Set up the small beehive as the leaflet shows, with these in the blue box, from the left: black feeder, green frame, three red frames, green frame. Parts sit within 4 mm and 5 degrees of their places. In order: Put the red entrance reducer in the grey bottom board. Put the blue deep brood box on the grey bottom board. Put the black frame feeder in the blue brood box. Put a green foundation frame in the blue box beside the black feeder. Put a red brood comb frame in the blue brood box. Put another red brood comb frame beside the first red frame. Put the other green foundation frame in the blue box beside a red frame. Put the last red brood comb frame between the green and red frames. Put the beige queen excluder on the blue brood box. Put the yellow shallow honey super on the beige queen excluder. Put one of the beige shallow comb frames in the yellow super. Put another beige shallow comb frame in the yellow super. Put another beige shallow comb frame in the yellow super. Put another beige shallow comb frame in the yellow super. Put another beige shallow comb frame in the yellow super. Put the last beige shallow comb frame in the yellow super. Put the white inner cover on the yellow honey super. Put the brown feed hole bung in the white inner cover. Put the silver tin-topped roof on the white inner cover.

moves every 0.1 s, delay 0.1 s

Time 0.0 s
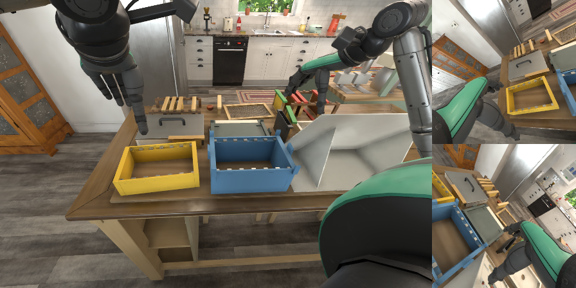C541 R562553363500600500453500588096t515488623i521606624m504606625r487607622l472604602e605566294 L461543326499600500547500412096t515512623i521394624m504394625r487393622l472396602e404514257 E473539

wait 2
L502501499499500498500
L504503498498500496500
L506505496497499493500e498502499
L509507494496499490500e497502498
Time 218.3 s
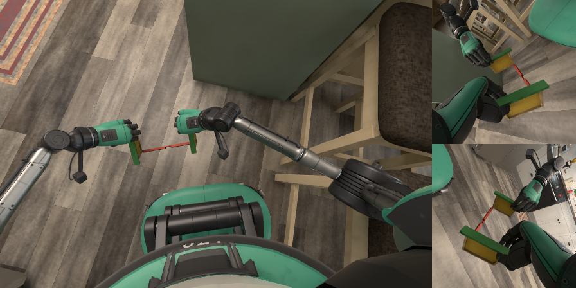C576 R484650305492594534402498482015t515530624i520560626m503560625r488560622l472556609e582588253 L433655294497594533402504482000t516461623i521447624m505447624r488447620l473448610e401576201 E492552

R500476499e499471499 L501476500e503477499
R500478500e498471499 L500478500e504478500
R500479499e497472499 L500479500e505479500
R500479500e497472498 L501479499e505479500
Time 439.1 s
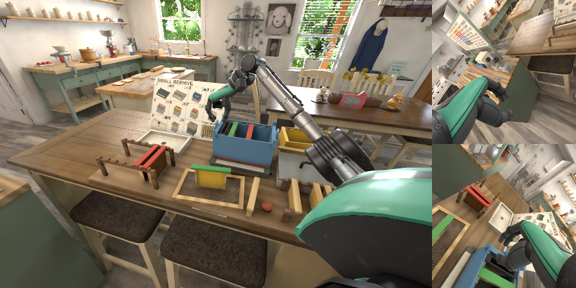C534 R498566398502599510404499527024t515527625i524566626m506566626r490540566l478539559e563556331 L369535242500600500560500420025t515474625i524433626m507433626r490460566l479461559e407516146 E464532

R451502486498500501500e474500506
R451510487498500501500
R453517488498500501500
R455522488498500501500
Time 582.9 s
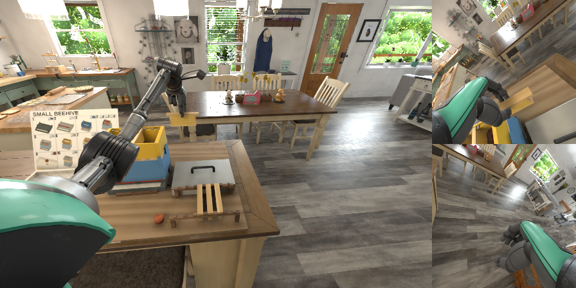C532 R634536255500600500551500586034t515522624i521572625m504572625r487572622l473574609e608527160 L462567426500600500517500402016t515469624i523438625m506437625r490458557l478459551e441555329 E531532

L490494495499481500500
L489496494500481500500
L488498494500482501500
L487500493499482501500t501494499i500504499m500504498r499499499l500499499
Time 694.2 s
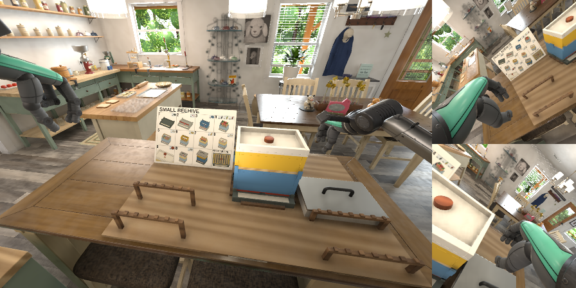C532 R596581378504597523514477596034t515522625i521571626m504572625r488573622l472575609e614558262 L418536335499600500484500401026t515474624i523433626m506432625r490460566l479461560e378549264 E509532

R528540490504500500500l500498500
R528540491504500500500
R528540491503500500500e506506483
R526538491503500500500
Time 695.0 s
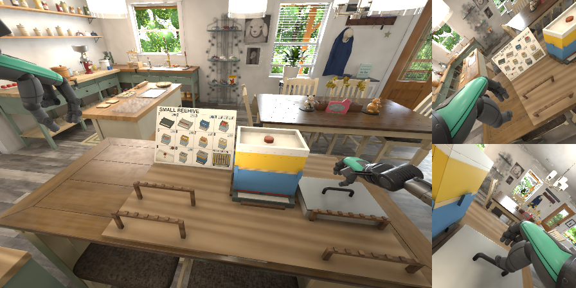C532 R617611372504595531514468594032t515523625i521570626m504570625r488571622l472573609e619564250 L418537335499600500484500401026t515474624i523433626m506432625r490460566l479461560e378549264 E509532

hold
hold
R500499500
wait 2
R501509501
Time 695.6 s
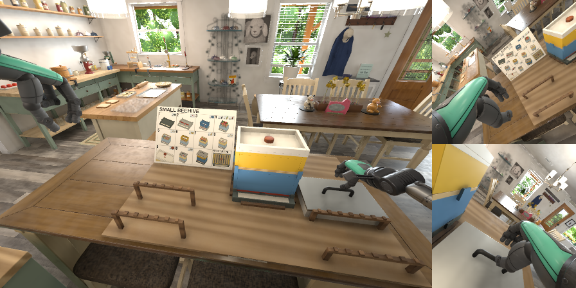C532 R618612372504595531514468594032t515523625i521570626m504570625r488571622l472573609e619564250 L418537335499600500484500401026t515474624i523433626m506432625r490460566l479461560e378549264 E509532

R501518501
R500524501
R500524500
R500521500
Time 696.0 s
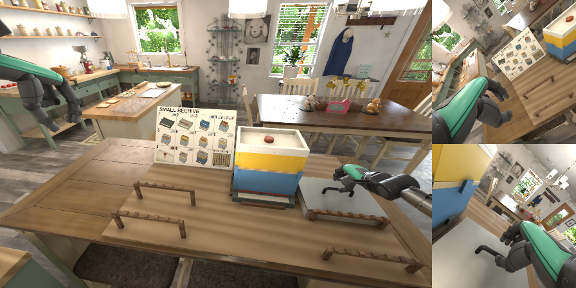C532 R618620373504595531514469594032t515523625i521570626m504570625r488571622l472573609e616568251 L418537335499600500484500401026t515474624i523433626m506432625r490460566l479461560e378549264 E509532

R500516500
R500509500
hold
R500502500t500499500
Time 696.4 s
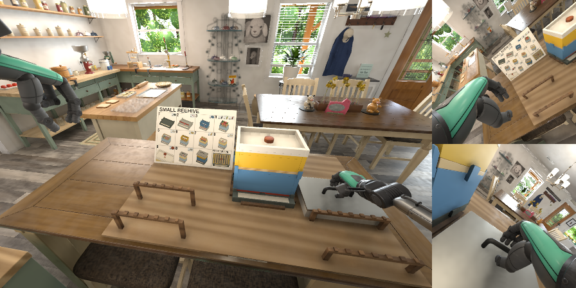C532 R618626373504595531514468594031t515524624i521570626m504570625r488571622l472573609e615570252 L418537335499600500484500401026t515474624i523433626m506432625r490460566l479461560e378549264 E509532

hold
Rt500502500i500496500m500497500r500497500l500497500
Rt500504500i500494500m500495500r500495500l500495500
Ri500494500m500495500r500495500l500495500
Rt500504500i500493500m500495500r500495500l500495500
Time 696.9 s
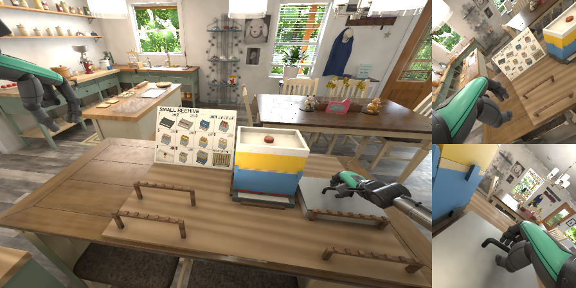C532 R618626373504595531514469594025t515527624i521566626m504567626r488568622l472570609e615570252 L418537335499600500484500401026t515474624i523433626m506432625r490460566l479461560e378549264 E509532

Rt500504500i500493500m499495500r500495500l500494500
Ri500493500m499495500r500495500l500494500
Rt500503500i500493499m500494499r500495500l501494500
Rt500504500i500493499m500494499r500495500l501494500
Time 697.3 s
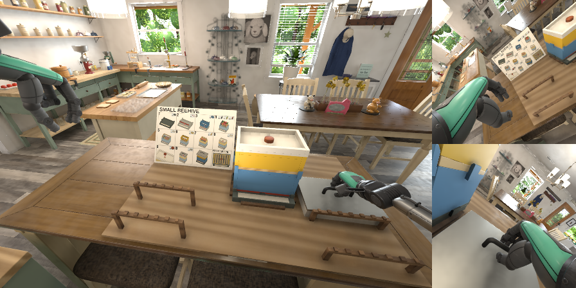C532 R618626373504595531514469594013t515531624i521558626m504561626r488562622l472563609e615570252 L418537335499600500484500401026t515474624i523433626m506432625r490460566l479461560e378549264 E509532

Rt500504500i500494500m500495500r500494500l500494500
Rt500504500i500495500m500496500r500494500l500494500
Rt500504500i500497500m500496500r500494500l500495500
Rt500504500m500495500r500495500l500499500
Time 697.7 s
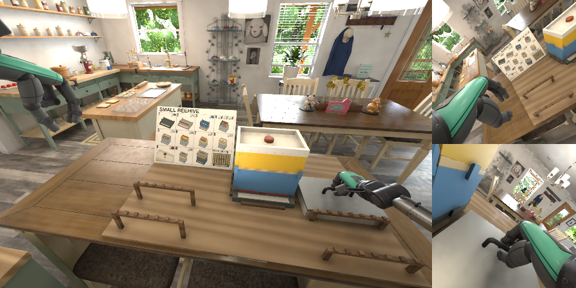C532 R618626373504595531514468594003t515536624i521552626m504555625r488555622l472556610e615570252 L418537335499600500484500401026t515474624i523433626m506432625r490460566l479461560e378549264 E509532

Rt500504500
Rt500501500i500498499m500499500l501499499
Rt501510497i499493498m500499499r500496500l501497499
Rt502519492i499487495m501497498
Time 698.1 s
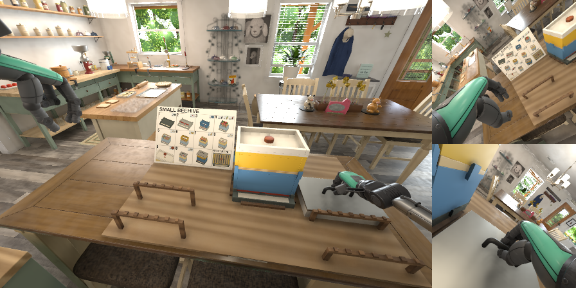C532 R618626373504595531514468594000t515538625i521551626m504551625r488551622l472556610e615570252 L418537335499600500484500401026t515474624i523433626m506432625r490460566l479461560e378549264 E509532

Rt503527488i498484493m501495497
R500498499t503525488i498483492
R499490499i496483492m500496498l500497499
R500480500i496484493
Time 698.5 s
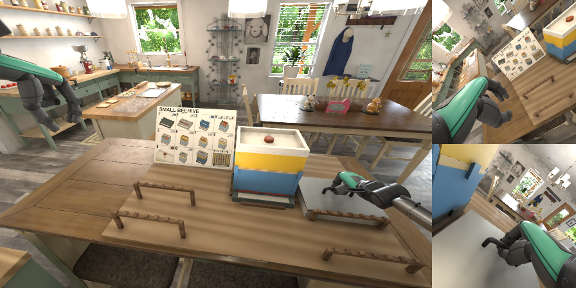C532 R618626372504595531514469594000t516541623i522549625m505548623r487548622l472556610e615569251 L418537335499600500484500401026t515474624i523433626m506432625r490460566l479461560e378549264 E509532

R500471500l501497499
R500467499i497483492
R499466499
R500466500
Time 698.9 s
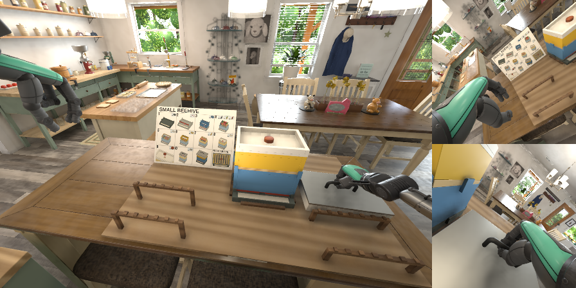C532 R618615372504595531514468594000t515541623i521550625m504547623r487547622l472555609e618565250 L418537335499600500484500401026t515474624i523433626m506432625r490460566l479461560e378549264 E509532

R499468500e506486499
R500468499
R500468499
R500468499
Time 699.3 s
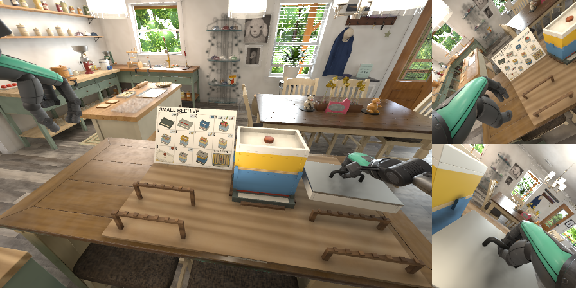C532 R618602372504595532514468594000t515541623i520550625m504547623r487547622l472554609e620560249 L418537335499600500484500401026t515474624i523433626m506432625r490460566l479461560e378549264 E509532

R499468500
R499468500
R500468499
R500468499
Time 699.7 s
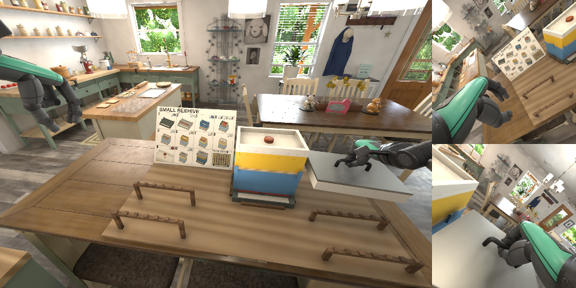C532 R618589372504595532514468594000t515541623i520550625m504547623r487547622l472554609e621557249 L418537335499600500484500401026t515474624i523433626m506432625r490460566l479461560e378549264 E509532

R500468499
R499468499
R499468499
R499468500
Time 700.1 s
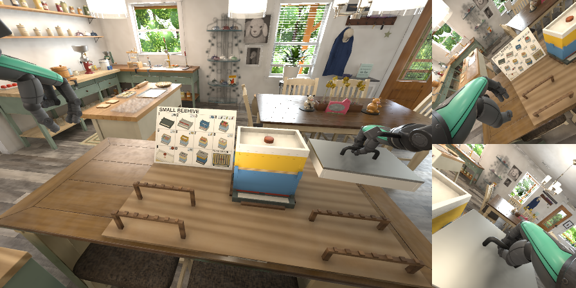C532 R618576372504595531513468594000t515541623i520550625m504547623r487547622l472554609e622553251 L418537335499600500484500401026t515474624i523433626m506432625r490460566l479461560e378549264 E509532

R499469500
R499468499
R498468500t503524489l500498500
R495469501e498490509
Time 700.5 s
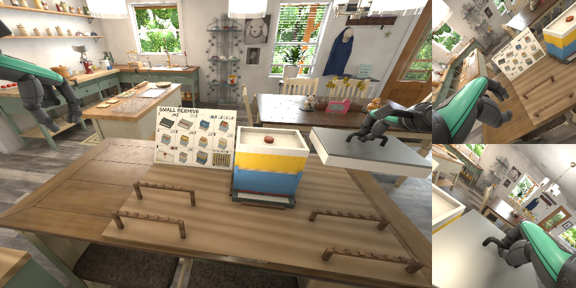C532 R617563372504595531513468594000t515541623i520550625m504547623r487547622l472554609e621550253 L418537335499600500484500401026t515474624i523433626m506432625r490460566l479461560e378549264 E509532

R487472503e497490510
R477475506e494492515
R464483511l501497499e490496520
R453491515e486499524
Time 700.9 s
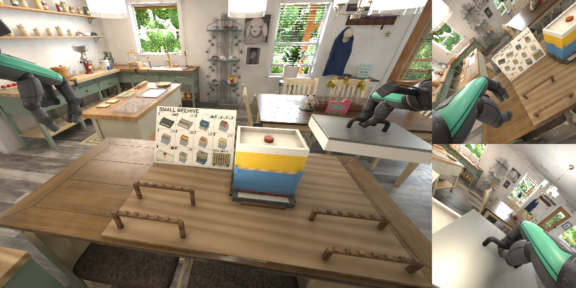C532 R610552374504595531513468594000t515541623i520550625m504547623r487547622l471554610e618547260 L418536335499600500484500401026t515474624i523433626m506432625r490460566l479461560e378548264 E509532

R448497517e483501526
R447498517e481500526
R448498516e478500528
R449497516e476498528
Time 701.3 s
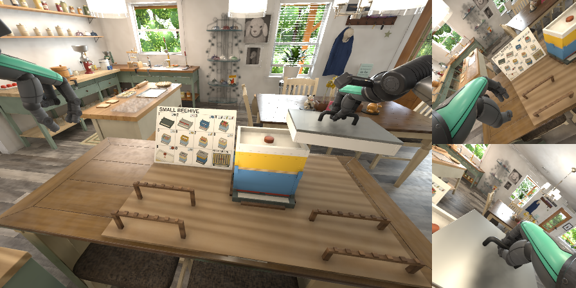C532 R588551381504595531513469594000t515541623i520550625m504547623r487547622l471553609e610547271 L418537335499600500484500401026t515474624i523433626m506432625r490460566l479461560e378549264 E509532

R449499516e475497526
R448498516
R448498515
R449499515
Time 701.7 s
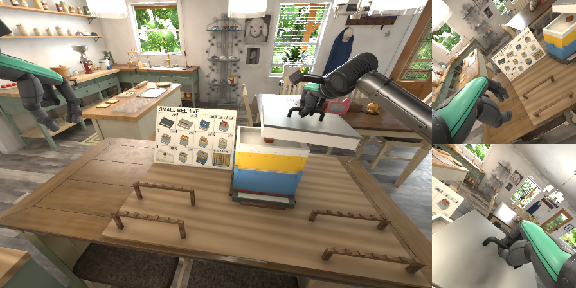C532 R566551388504595531514469594000t515541623i520550625m504547623r487547622l471553609e598546282 L418536335499600500484500401026t515474624i523433626m506432625r490460566l479461560e378549264 E509532

R455503514
R463508511
R480511506
R494512501
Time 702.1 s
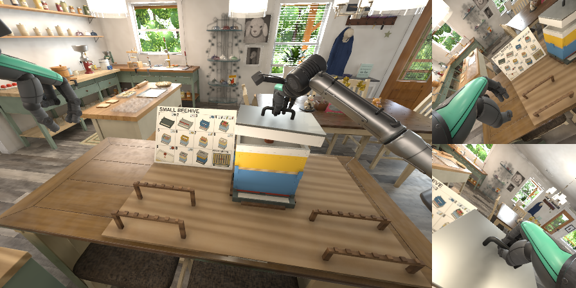C532 R548554394504595531513469594000t515541623i520550625m504547623r487547622l472553609e588546288 L418537335499600500484500401026t515474624i523433626m506432625r490460566l479461560e379549264 E509532

R501508498
hold
hold
Rt502523490i499482492
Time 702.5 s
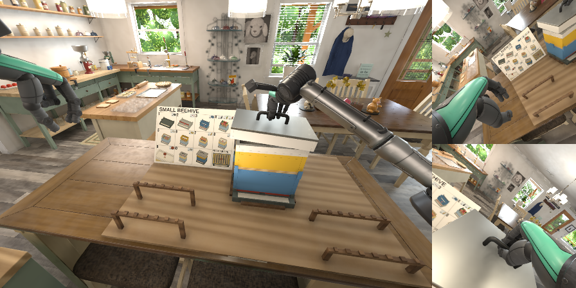C532 R547557394504595531514469594000t515541623i520550625m504547623r487547622l472553609e587548288 L418536335499600500484500401026t515474624i523433626m506432625r490460566l479461560e378549264 E509532

hold
hold
hold
hold
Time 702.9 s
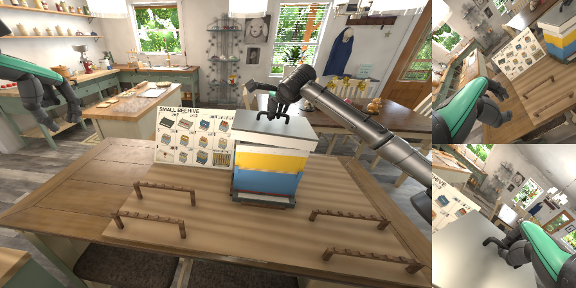C532 R548557394504595531514469594000t515540623i520550626m504547623r487547622l471553609e588548288 L418537335499600500484500401026t515474624i523433626m506432625r490460566l479461560e378549264 E509532

hold
hold
hold
hold
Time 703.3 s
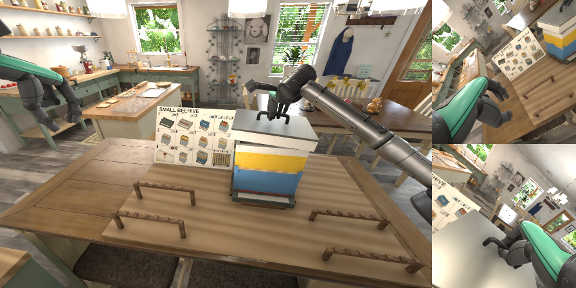C532 R548557394504595531514469594000t515540623i520550626m504547623r487547622l471553609e588548288 L418537335499600500484500401026t515474624i523433626m506432625r490460566l479461560e378549264 E509532

R499500499499498498500
R499503499499496496500
R499505499499496496500e502498499
R499505499499497497500e502498499
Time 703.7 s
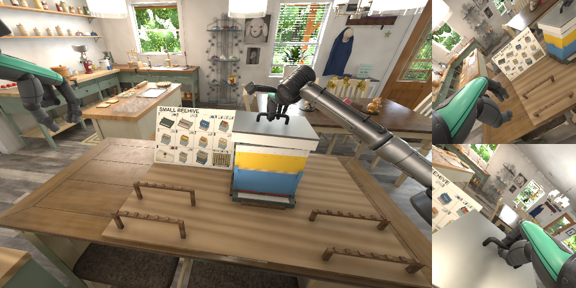C532 R547559394506595530508469595000t515540623i520550626m504547623r487547622l471553609e588547288 L418537335499600500484500401026t515474624i523433626m506432625r490460566l479461560e378549264 E509532

Rl500498500
R500499499
hold
hold
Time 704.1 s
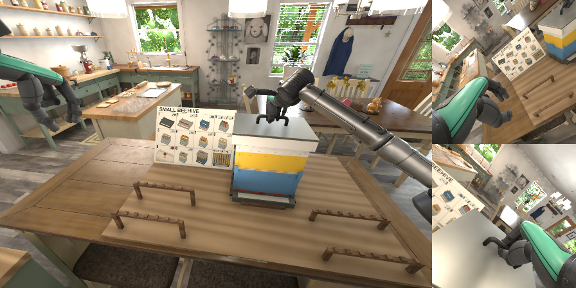C532 R547560394507595530507470595000t515540623i520550626m504547623r487547622l471553610e588547288 L418537335499600500484500401026t515474624i523433626m506432625r490460566l479461560e378549264 E509532

Rl501497499
hold
hold
R500499499500500499500
R500502499
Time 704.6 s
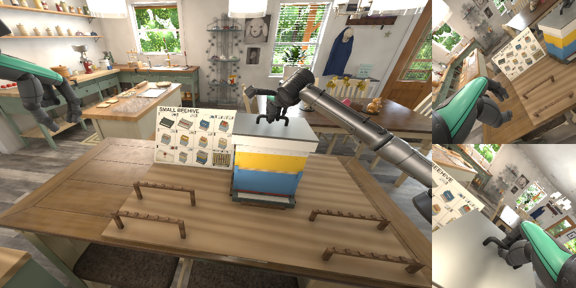C532 R547560394507595530507470595000t515540623i520550626m504547623r487547622l471552610e588547288 L418537335499600500484500401026t515474624i523433626m506432625r490460566l479461560e378549264 E509532

R499504499500500499500
R499504499
R500503499500500499500t501524489i499481491
R500504499
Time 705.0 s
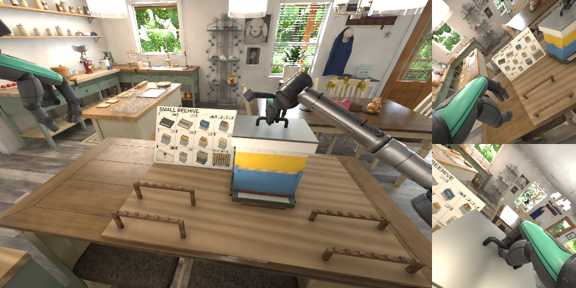C532 R547562394508595530506470595000t515540623i520550626m504547623r487547622l471552610e588548288 L418537335499600500484500401026t515474624i523433626m506432625r490460566l479461560e378549264 E509532

R500504500500500499500
R500504500i498484492
R500504499
R500504498
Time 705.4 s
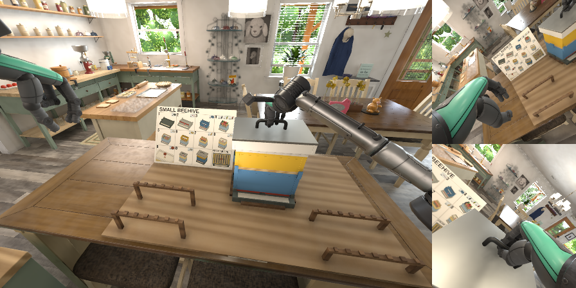C532 R547565394510595530506469595000t515540623i521549625m504547623r487547622l471552610e588550288 L418537335499600500484500401026t515474624i523433626m506432625r490460566l479461560e378549264 E509532

R500503499
R500503499t501523490
R499503499l502497499
R500504499
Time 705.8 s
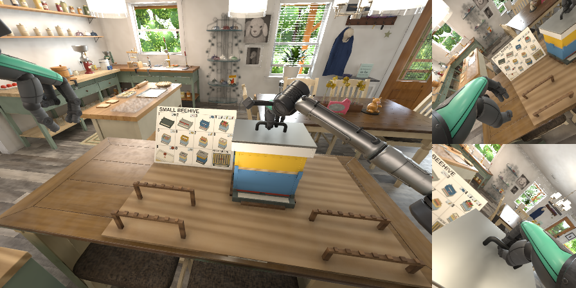C532 R547567394510595530506469595000t515540623i520549625m504547623r487547622l471552610e588551287 L418537335499600500484500401026t515474624i523433626m506432625r490460566l479461560e378549264 E509532

R500504499
R500504499
R500504499
R500502499
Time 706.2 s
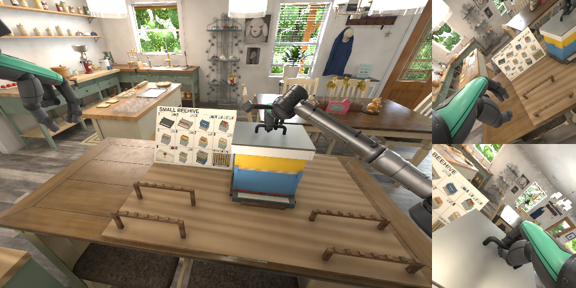C532 R547570394510595530506469595000t515540623i520549625m504547623r487547622l471552610e588552287 L418537335499600500484500401026t515474624i523433626m506432625r490460566l479461560e378549264 E509532

R500500499
hold
hold
R499499499t500518493i499487495l501498499
Rt500506498i500496499m500499500l500499500
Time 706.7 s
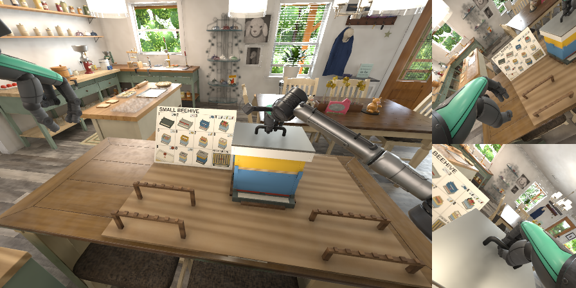C532 R548571394510595530506469595000t514540623i520550625m504547623r487547622l471552610e588552287 L418537335499600500484500401026t515474624i523433626m506432625r490460566l479461560e378549264 E509532

R500499499t500499500i501500500m500501500r500501500l500501500
Rt500499500i501500499m500502500r500502500
Rt500499500i500501500m500503500r500503500l500503500
Rt500499499i500505500m500503500r500503500l500503500
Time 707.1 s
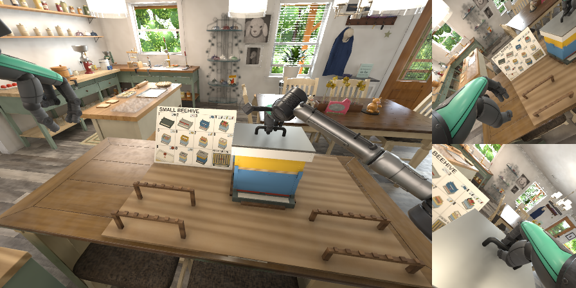C532 R548571394510595530506469595000t515536624i520551626m504548623r488549622l471553610e588552287 L418537335499600500484500401026t515474624i523433626m506432625r490460566l479461560e378549264 E509532

Rt500496499i500508499m500508501r500507500l500506500
Rt500488500i501516499m500514502r500513500l500512500
Rt500485500i501519498m500517502r500517500l501515500
Rt500490501i501513500m500513502r500512500l501510500
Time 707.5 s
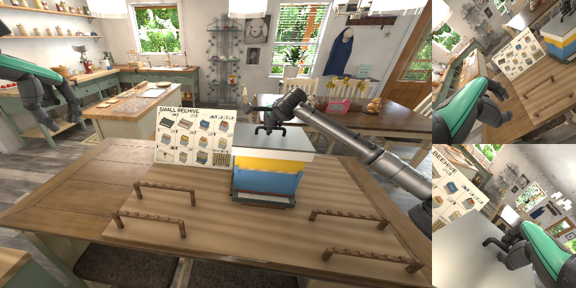C532 R547571394510595530506469595020t515528623i521565625m504562624r487561622l471565610e588552287 L418537335499600500484500401026t515474624i523433626m506432625r490460566l479461560e378549264 E509532

Ri500505501r500509500l501507499
Rt500496501m500503500
Rt501495501i500499500
hold
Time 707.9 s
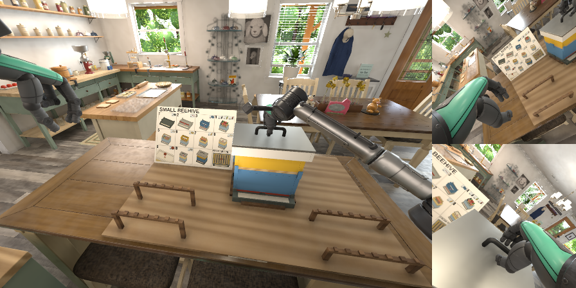C532 R548570394510595530506469595029t515525624i521569625m504569625r487570622l472572609e588552287 L418537335499600500484500401026t515474624i523433626m506432625r490460566l479461560e378549264 E509532

Rt501495501
R500501500
Rt501495501
Rt500495501
R500499500
R500492500t500495501
R500484500
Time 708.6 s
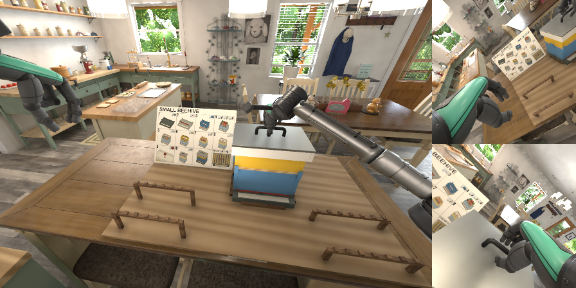C532 R548569394510595530506470595034t515521625i521569625m504569625r487570622l472572609e588551287 L418537335499600500484500401026t515474624i523433626m506432625r490460566l479461560e378549264 E509532

R500476499t500502500
R500473499t500504499
R500478500
R500486500t500503500
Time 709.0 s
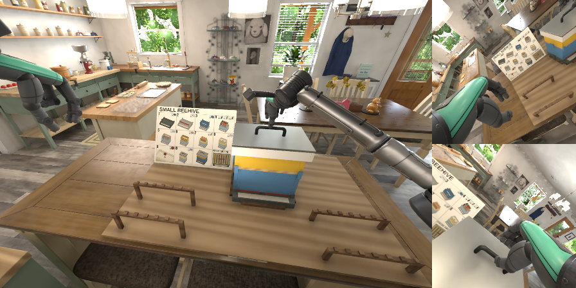C532 R548559394510595530506469595031t515523624i521569625m504569625r487570622l472572609e587547289 L418536335499600500484500401026t515474624i523433626m506432625r490460566l479461560e378549264 E509532

R500493500t500501500e500494501
Re501496500
hold
hold
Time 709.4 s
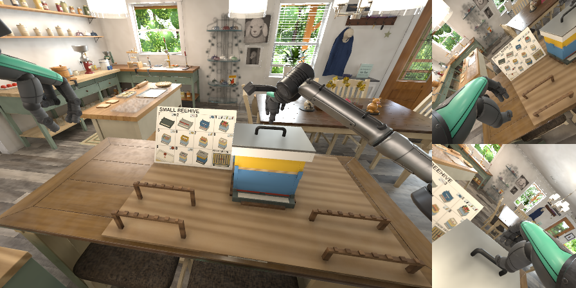C532 R547557394510595530506469595030t515524624i521569625m504569625r487570622l472572609e587546289 L418537335499600500484500401026t515474624i523433626m506432625r490460566l479461560e378549264 E509532

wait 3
R500500500
hold
hold
R506498492t500494500i500506500m500506500r500505500l501506500
R512496483t500489500i500511500m500512500r500511500l501511500
R520493473t500484500i500516500m500516500r500513500l500516500
R526491466t500485500i500515500m500515500r500514500l500512500
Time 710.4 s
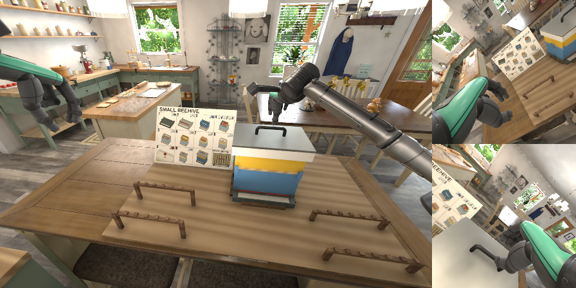C532 R551556389510595530506469595045t515517624i521577626m504577625r487577622l473579609e595547284 L418537335499600500484500401026t515474624i523433626m506432625r490460566l479461560e379549264 E509532

R528491462r500510500
R528490461
R528491462l500501500e532498469
R528491462l500502500e530494468
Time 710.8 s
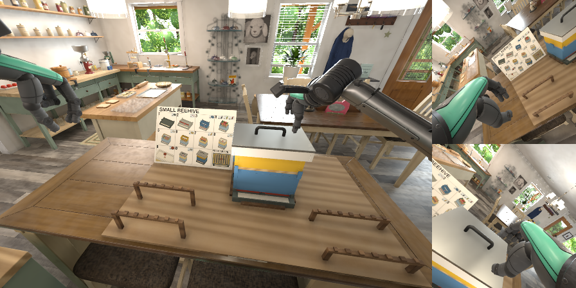C532 R563552374510594531506468595069t515505624i521589626m504589625r487589622l473589609e609548273 L418536335499600500484500401026t515474624i523433626m506432625r490460566l479461560e378549264 E509532

R527491462l500502499
R527491462
R526490465
R522492470
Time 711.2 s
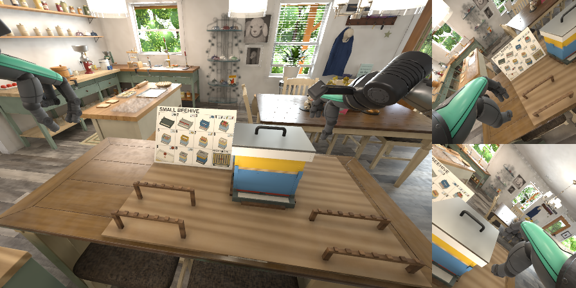C532 R575548357510594531506468595070t515504624i521589626m504589625r487589622l473588609e620546257 L418536335499600500484500401026t515474624i523433626m506432625r490460566l479461560e378549264 E509532

R515495479
R510497487
hold
R501499499
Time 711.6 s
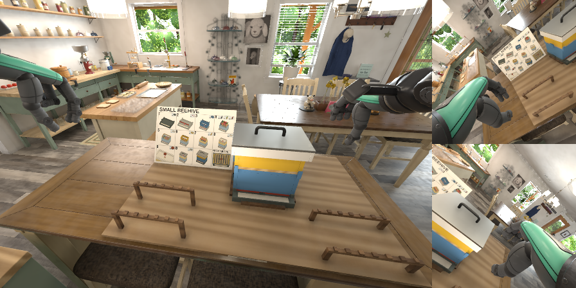C532 R581546349510595531506468595070t515504624i521589626m504589625r487589622l473588610e624544250 L418536335499600500484500401026t515474624i523433626m506432625r490460566l479461560e378549264 E509532

hold
hold
hold
hold
